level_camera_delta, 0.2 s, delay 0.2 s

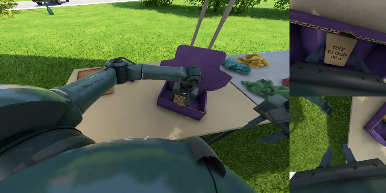R 354 307 116, 0 100 0, -40 0 92, 36. L 210 440 362, 9 98 19, -90 0 43, 87. Base. Head 26 49. Camera 470, 0 75 66, 100 0 0

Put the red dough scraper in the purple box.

R500500500 L486420497499498500459 B500500500
